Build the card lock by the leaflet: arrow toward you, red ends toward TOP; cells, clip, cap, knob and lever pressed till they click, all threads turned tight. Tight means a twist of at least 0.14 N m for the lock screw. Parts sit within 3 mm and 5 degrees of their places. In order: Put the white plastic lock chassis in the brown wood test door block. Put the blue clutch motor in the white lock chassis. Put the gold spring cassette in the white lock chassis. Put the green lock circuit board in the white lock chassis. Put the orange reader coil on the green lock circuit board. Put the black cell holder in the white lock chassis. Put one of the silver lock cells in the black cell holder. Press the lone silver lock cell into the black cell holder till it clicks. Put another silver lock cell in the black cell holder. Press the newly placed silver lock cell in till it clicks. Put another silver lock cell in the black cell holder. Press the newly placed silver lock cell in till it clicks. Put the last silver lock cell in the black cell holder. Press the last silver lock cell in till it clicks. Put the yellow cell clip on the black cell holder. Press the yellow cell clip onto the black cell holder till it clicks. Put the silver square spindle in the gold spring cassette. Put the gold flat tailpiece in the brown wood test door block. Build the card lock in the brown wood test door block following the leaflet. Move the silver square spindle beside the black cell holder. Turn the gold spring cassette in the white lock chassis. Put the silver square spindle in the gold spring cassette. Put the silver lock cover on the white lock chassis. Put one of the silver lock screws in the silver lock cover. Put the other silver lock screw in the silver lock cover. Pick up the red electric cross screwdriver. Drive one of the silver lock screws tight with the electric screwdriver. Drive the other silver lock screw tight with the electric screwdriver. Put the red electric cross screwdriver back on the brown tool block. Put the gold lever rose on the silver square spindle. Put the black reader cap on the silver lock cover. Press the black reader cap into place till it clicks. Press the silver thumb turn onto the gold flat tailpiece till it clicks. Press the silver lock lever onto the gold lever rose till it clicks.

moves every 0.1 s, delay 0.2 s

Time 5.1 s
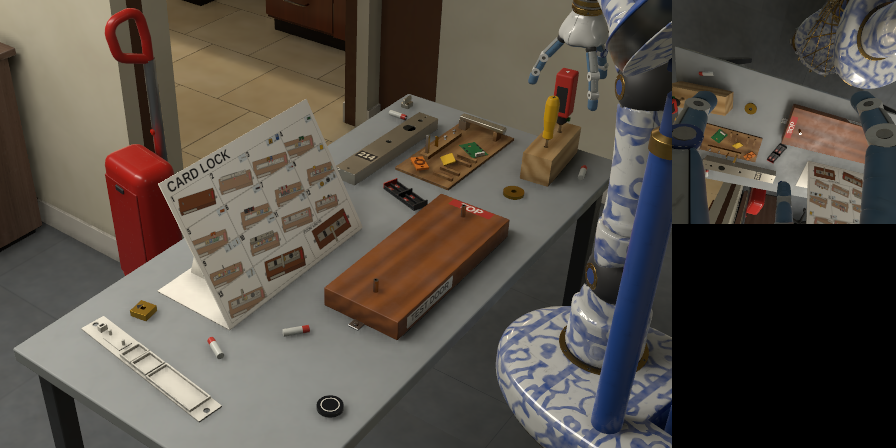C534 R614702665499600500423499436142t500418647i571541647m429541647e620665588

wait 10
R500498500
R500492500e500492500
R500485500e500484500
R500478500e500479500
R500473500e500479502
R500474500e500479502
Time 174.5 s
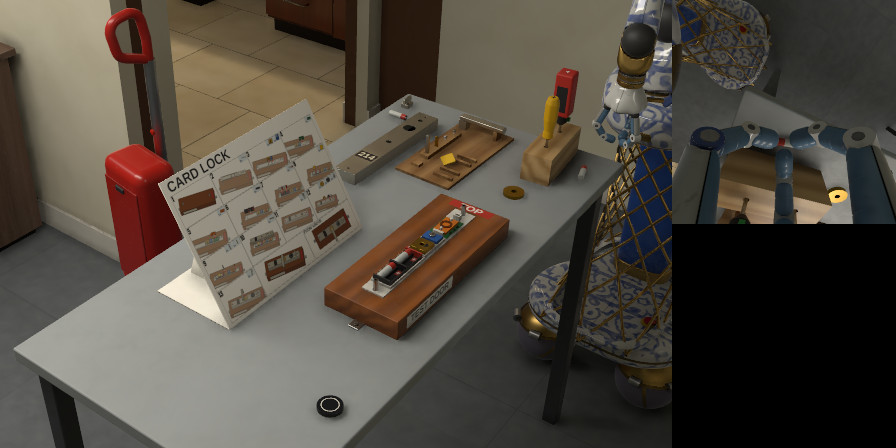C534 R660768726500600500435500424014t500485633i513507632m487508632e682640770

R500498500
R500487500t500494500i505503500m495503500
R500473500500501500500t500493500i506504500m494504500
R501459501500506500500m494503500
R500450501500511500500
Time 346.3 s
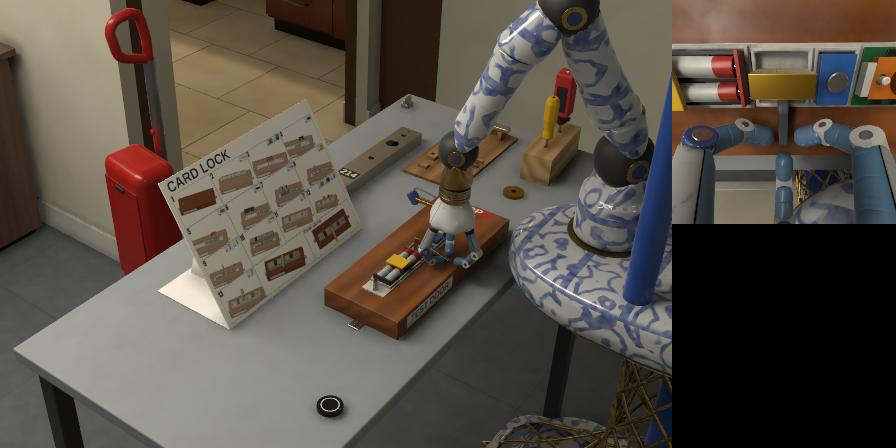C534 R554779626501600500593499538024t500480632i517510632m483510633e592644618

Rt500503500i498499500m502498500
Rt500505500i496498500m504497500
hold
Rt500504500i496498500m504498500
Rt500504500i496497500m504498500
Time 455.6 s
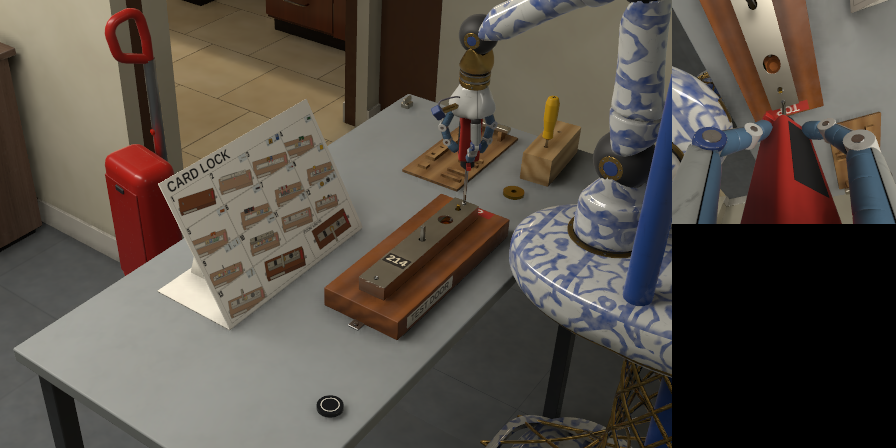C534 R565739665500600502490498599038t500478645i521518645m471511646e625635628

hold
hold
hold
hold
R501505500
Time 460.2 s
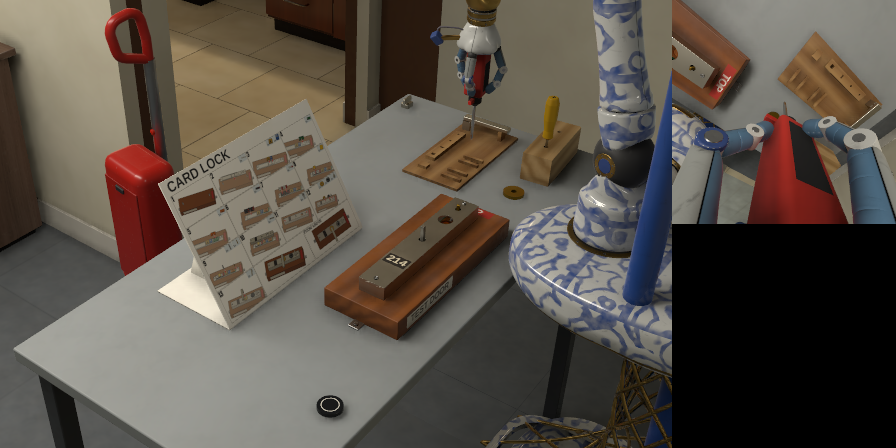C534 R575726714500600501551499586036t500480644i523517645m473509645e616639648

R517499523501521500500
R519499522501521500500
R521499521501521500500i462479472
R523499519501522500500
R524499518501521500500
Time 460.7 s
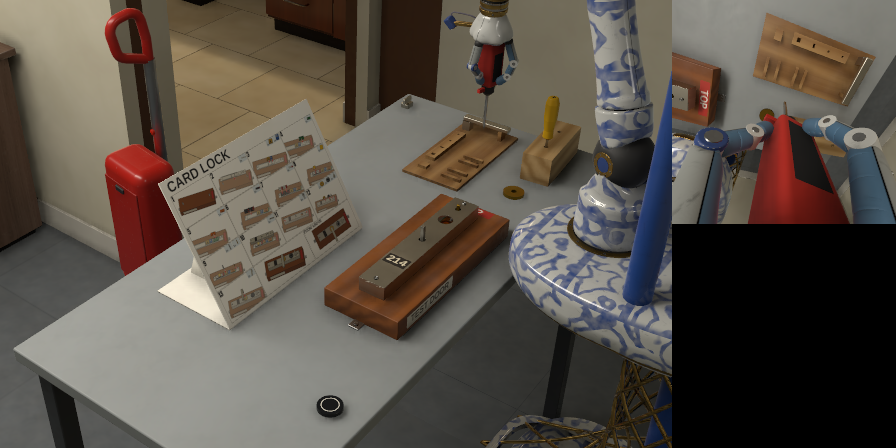C534 R585726727501600502582498557036t500480644i524517645m474509645e615641653

R524499517501521500500
R527499516501521500500t500518491i461479472
R528499515501521500500
R529499513500521500500
R531499513500521499500
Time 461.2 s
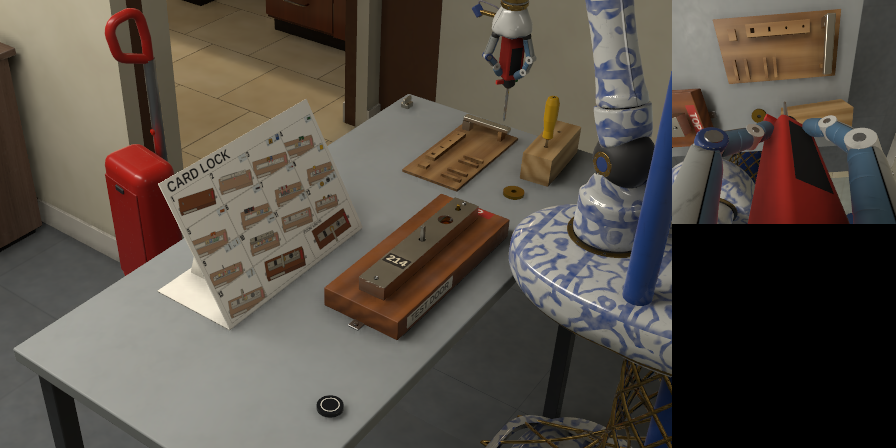C534 R597726735501600502597498526036t500480644i524517645m473509645e616642657

R534499513501521499500
R536500513501521499500i461480472
R538501514501521500500
R541505515500521500500
R543511516500520499500t501517491i461480472
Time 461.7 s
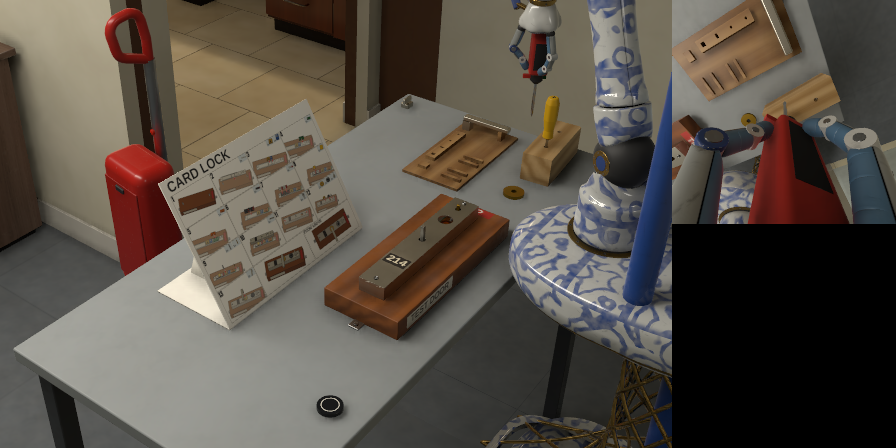C534 R615727742502600502599498488036t500480644i524517645m473509645e619644662

R536517513501515499500
R522522508
R509519503
R502509501
R500501500500500500500t501516492i460481472
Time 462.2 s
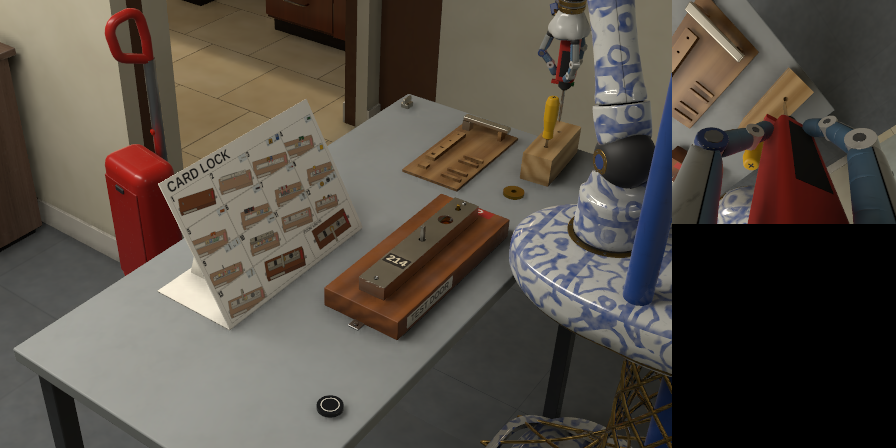C534 R630736748503600501594497467036t500480644i524517645m473509645e621647669

hold
hold
R500502499500505500500
R501504499500510500500
R502505499499512501500
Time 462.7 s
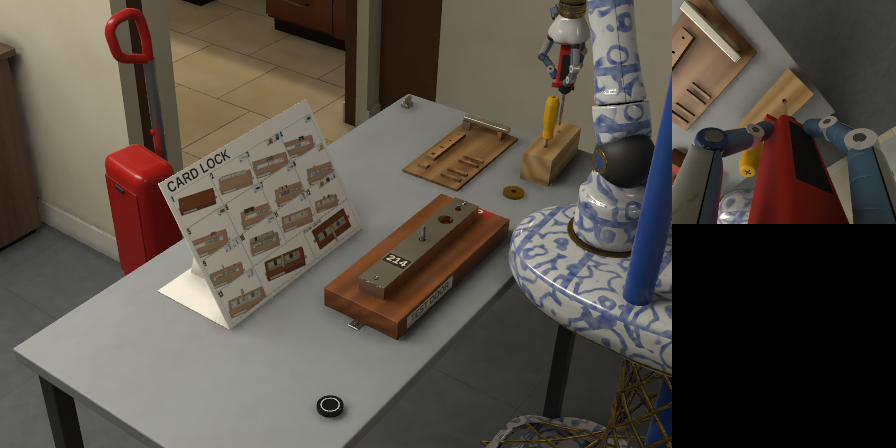C534 R630737748503600501593498464036t500480644i524517645m473509645e620648669

R502505499499511501500
R501505499500507500500
R500505499500503500500t501515493i460482472m542492477
R500505500
R501507500t501515493
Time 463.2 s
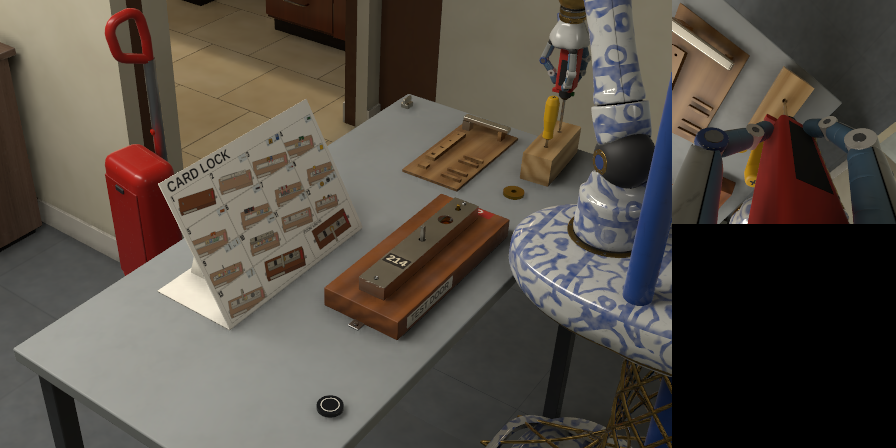C534 R631740747503600500587498451036t500480644i524517645m473509645e620648671

R500512500t501515493
R500518500t501515493m542493477
R500524500t501515493
R500533500t500523486i466476477m538484477
R500500503500500500500
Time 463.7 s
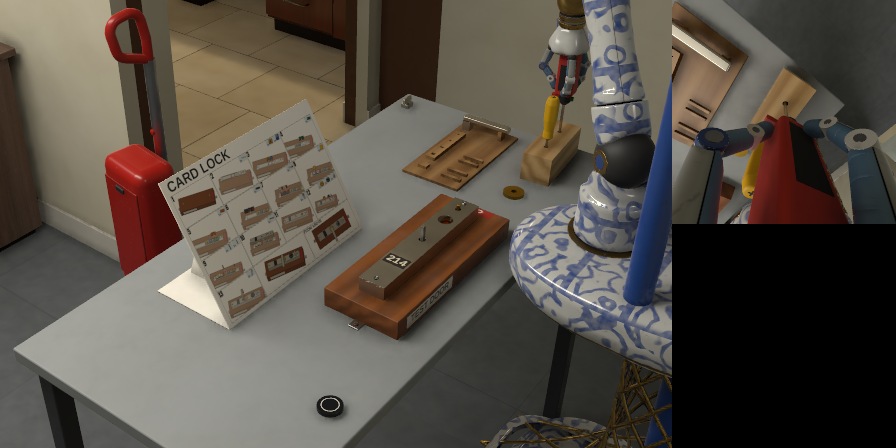C534 R631743747502600501587498451036t500480644i523518645m473510645e619649672

hold
Rm538486477
hold
hold
hold
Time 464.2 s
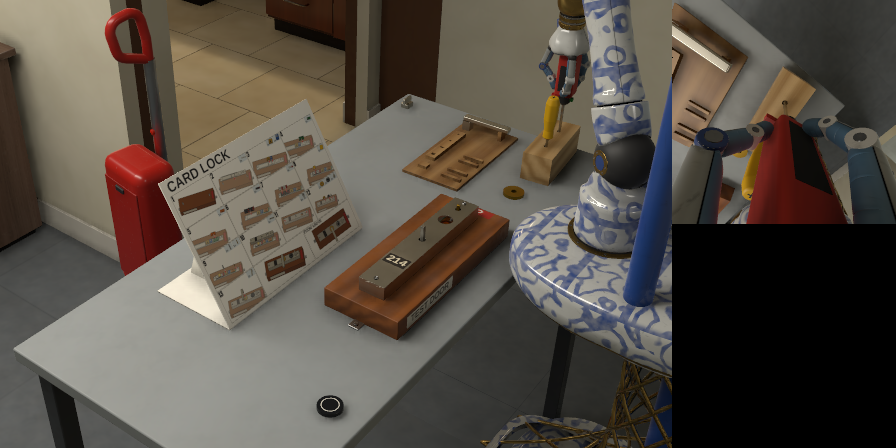C534 R631744748502600501587498451036t500480644i524517645m473508645e619649672

R500501499t500514493i479487490m522491490
R500504501t500501500i498499500m502499500
R500504501t500499500i501500500m499500500
R500503500t500499500i501500500m499501500
R500503500500500501500t500499499i501500499
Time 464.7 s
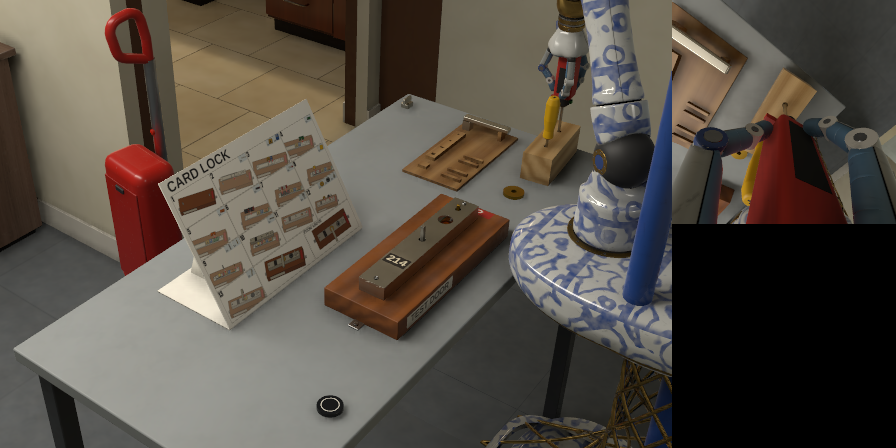C534 R631745748502600501587498451040t500478645i526518646m471508646e619650673

R500504500t500498500i501501500m499502500
Rt500488501i508504500m494507500
Rt500483502i513506501m489511501
R500500500t500485502i511504501m493510501
Rt500491501i505501501m497506501
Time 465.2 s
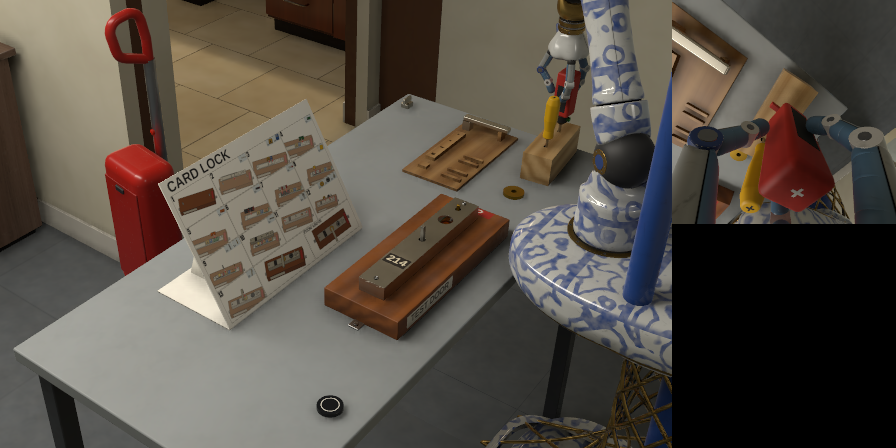C534 R631746748502600501587499451056t500468646i532521646m466514646e619650673

Ri499499500m501503500
R500492500t500498500i498499500
R500481500
R500472500
R500470499
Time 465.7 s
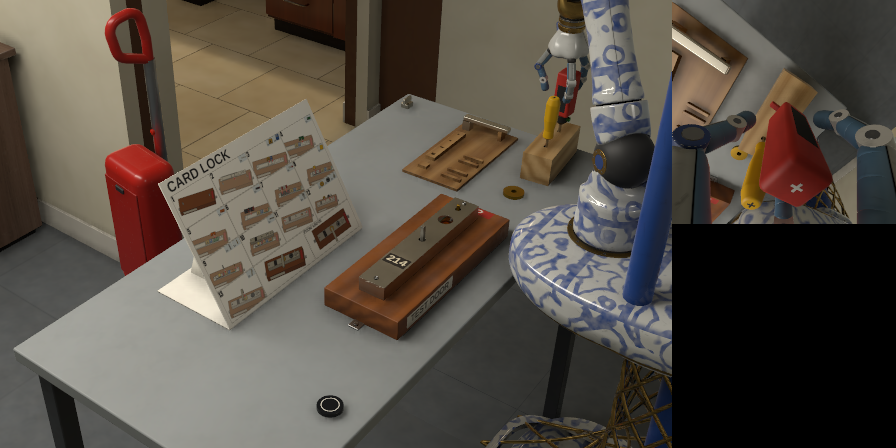C534 R631743748502600501587499451068t500458647i536521647m464521647e620649672

R500470499
R501470500
R501476500
R500485500
R500493500
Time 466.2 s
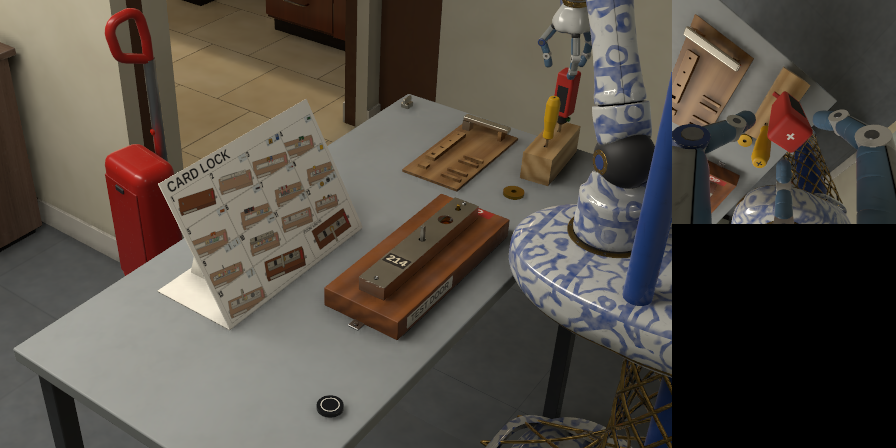C534 R631728748501600501587499451068t500458647i536521647m464521647e620647668

hold
hold
R500500500
Rt500496501i503501501m497502501
Rt500485503i512507503m488507503
Rt500472502i525514502m475514502
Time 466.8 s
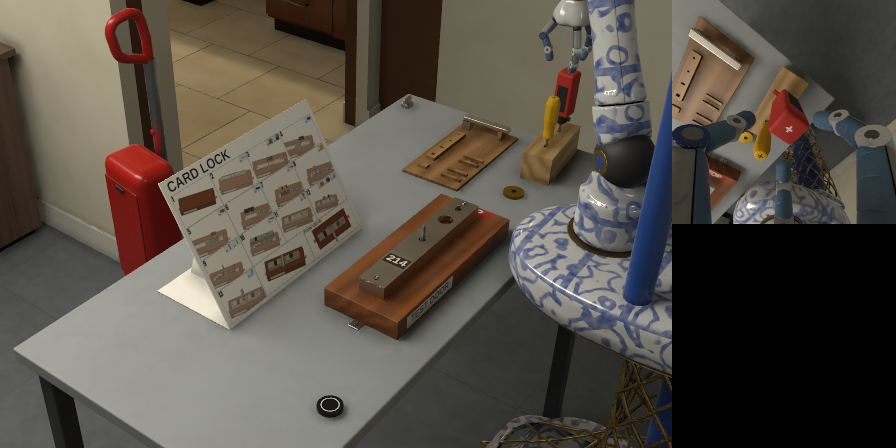C534 R631726748501600501587499451069t500458647i537521647m463521647e621647668

Rt500468499i530517499m471517499
Ri523513497m477514497
Rt500486498
Rt500492498
hold
